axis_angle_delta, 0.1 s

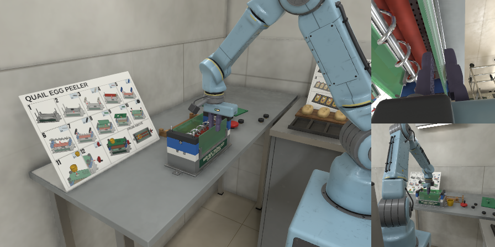R 498 18 124, 0 0 -100, -100 1 0, 14. Base. Camera 109 756 474, 52 -77 -38, -83 -56 0

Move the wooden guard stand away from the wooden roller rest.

position: 0.6 -0.6 2.8; rotation: 0.11 -0.16 -0.98 2.6
